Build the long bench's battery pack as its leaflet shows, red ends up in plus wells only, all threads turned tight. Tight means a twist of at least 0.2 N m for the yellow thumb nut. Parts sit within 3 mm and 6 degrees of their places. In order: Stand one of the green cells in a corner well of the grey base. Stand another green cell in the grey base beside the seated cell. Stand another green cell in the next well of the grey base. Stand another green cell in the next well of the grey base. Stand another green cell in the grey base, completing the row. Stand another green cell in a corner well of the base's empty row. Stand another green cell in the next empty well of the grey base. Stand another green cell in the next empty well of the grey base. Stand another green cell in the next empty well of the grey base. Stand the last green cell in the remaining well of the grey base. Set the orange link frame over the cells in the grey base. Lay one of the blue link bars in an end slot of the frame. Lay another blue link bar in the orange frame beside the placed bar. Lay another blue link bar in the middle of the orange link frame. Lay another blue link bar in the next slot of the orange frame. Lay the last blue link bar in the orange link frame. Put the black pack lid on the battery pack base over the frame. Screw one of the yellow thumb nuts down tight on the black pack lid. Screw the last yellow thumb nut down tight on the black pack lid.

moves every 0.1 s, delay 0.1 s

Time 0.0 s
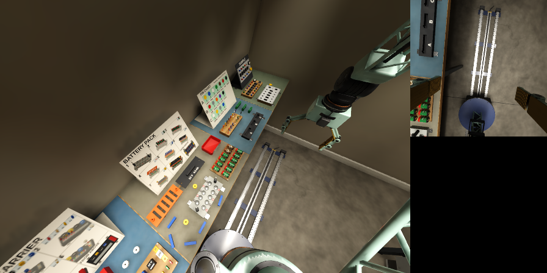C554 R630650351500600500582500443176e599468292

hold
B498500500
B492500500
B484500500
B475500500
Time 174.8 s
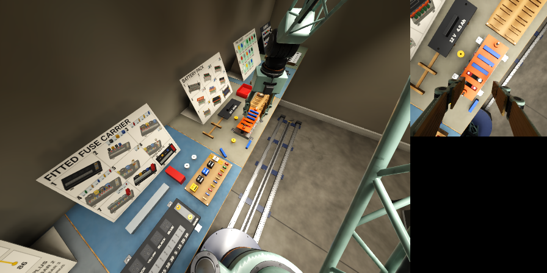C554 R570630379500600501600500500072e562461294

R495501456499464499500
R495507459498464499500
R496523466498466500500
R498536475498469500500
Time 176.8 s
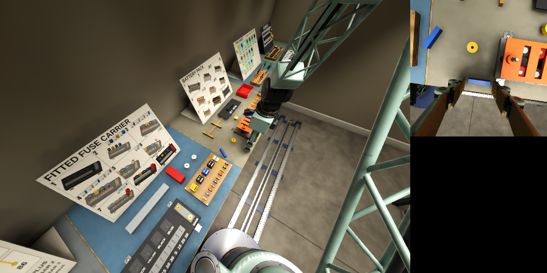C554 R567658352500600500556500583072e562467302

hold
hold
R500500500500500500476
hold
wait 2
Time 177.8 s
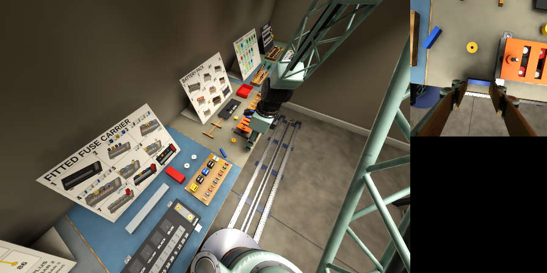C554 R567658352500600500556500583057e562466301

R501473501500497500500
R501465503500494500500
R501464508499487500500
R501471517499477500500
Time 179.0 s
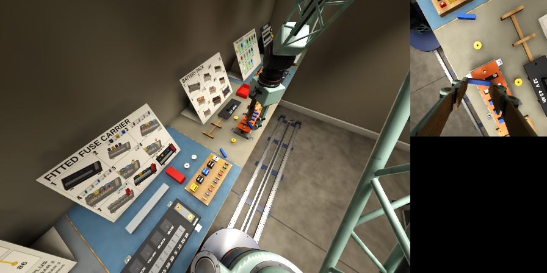C554 R568639377500600499452501588057e561466301

R500497523501471500500
R500498518501475500500
R499501512501483500500
R499510506501491500500
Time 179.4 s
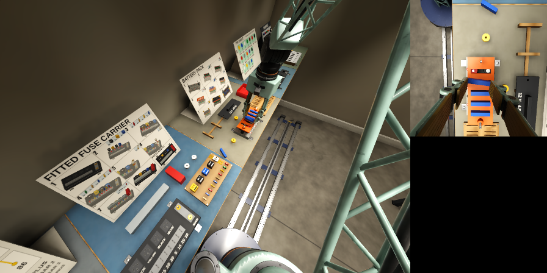C554 R568638386500600499421501561057e561469305

R500513502501496500500
hold
R500500499
hold
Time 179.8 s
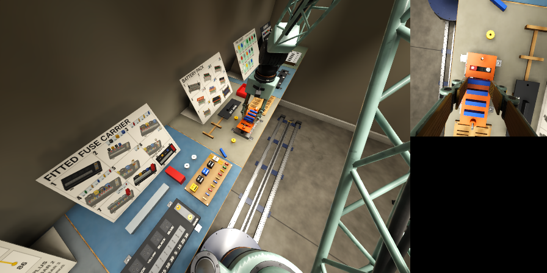C554 R568641387500600500417500556057e561470307

hold
R500501500
R500503500
R500505500
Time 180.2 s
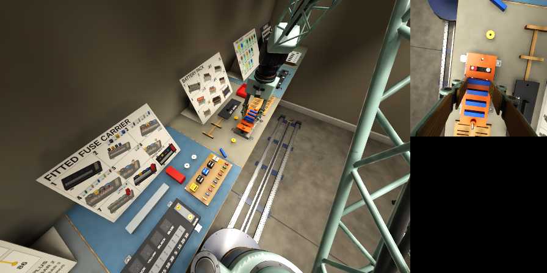C554 R568642387500600500417500556057e561471307

R500506500
R500506500
hold
R500501500
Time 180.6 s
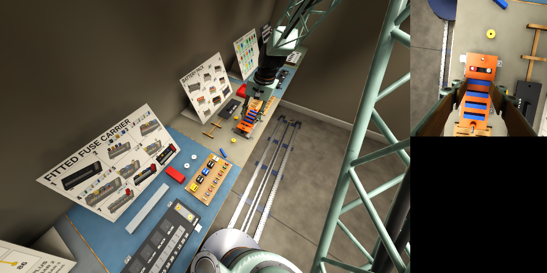C554 R568644387500600500417500556057e561472309

hold
hold
R500500500500500500515
hold
hold
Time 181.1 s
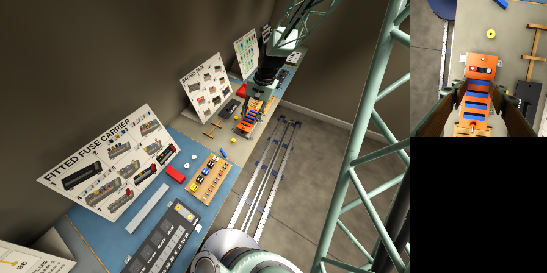C554 R568644387500600500417500556063e561472309

hold
hold
R498493498500501500500
R496484495500503500500
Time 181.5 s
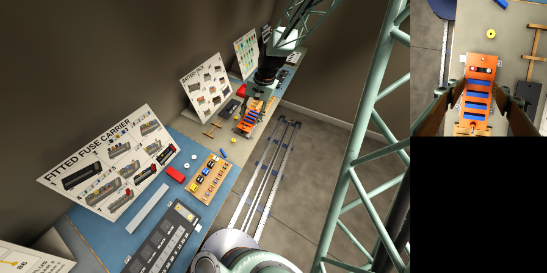C554 R568643387500600500418500557072e561471308

R488484484500507500500
R477493472500511500500
R468499462500513500500
R465500456499513500500
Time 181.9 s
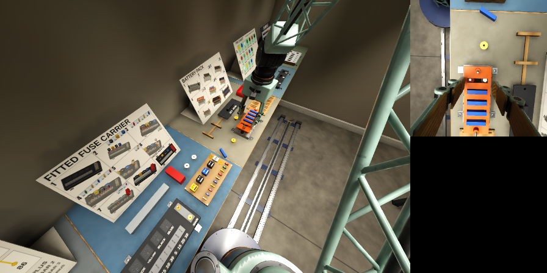C554 R559639376500600501427500569072e556464299

R463500453499512501500
R461500453499511501500
R462503454498511501500
R465510457498512501500
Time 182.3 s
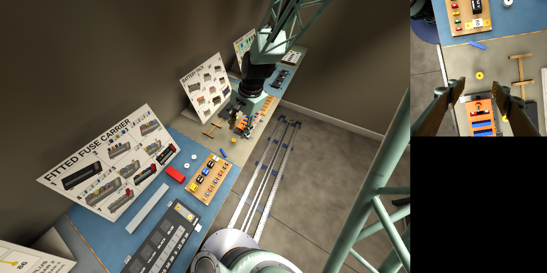C554 R542639356501600502441499581072e547457288

R474514466498510502500
R487509482498505502500
R497504496
hold
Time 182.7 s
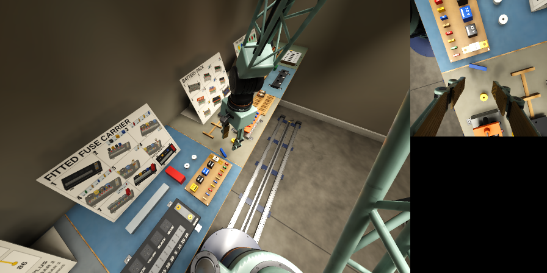C554 R535643346501600501449499586072e542457286

hold
hold
R497507497499502500500
R495514494500503500500
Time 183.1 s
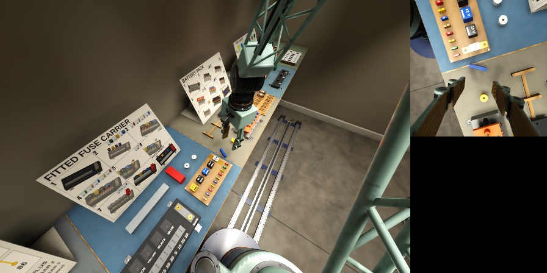C554 R535644346500600500450500587072e542458288

R494518493500504500500
R494517492500504500500
R493517493500504500500
R494516492500504500500
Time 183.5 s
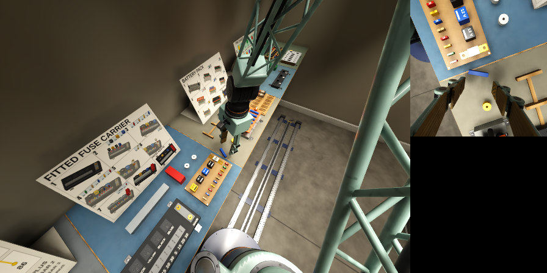C554 R532652343500600500455500589072e540461293

R497516495
R499514498
R500508500
hold
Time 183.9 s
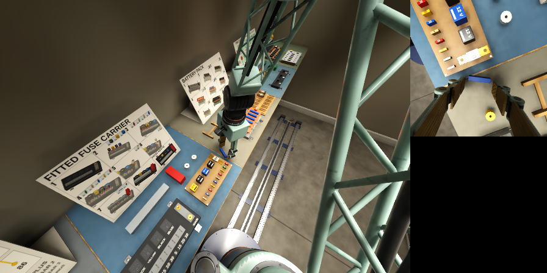C554 R531658341500600500457500590072e538464298

R500499500
hold
R500500500500500500476
hold
hold
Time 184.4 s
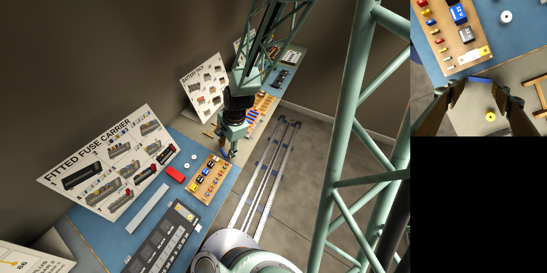C554 R531658341500600500457500590070e538464298

hold
hold
hold
R500499500500501500500
R501491502500504500500
